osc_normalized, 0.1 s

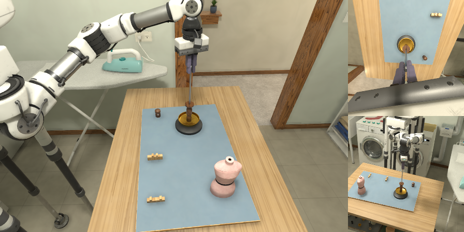R 737 299 304, 0 0 -100, -90 -43 0, 7. Base. Camera 728 -407 680, -6 75 -65, 100 7 -2

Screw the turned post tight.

[0.002, -0.003, -0.002, 0.001, 0.003, -0.351, 1.00, 0.000, 0.000, 0.000]
